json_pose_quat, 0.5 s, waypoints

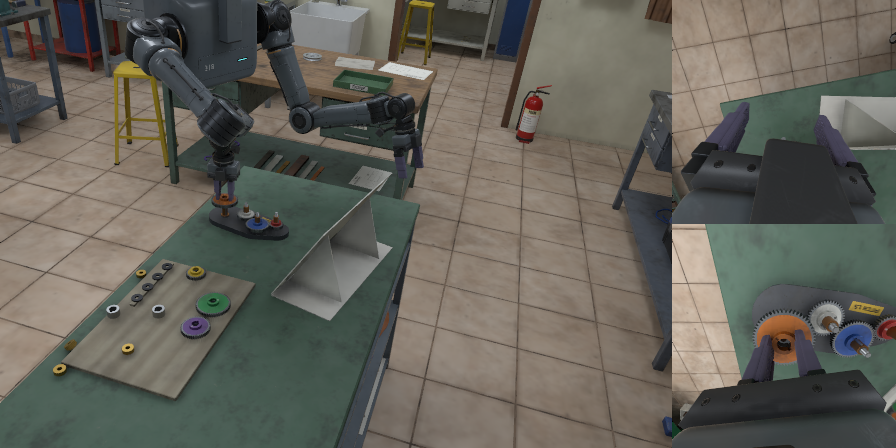R 151 -83 96, 1 0 -100, 85 53 0, 31. L 608 310 226, 34 0 -94, 0 -100 0, 94. Base. Camera 1355 -1163 1031, -48 69 -54, 79 61 8
{"right": {"position": [0.151, -0.083, 0.096], "rotation": [0.002, 0.484, 0.875, 0.001], "gripper": 0.031}, "left": {"position": [0.608, 0.310, 0.226], "rotation": [0.001, -0.985, -0.001, -0.173], "gripper": 0.094}, "base": [0.000, 0.000, 0.000]}

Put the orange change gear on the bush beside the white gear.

{"right": {"position": [0.152, -0.083, 0.084], "gripper": 0.000}, "left": {"position": [0.609, 0.310, 0.226]}}
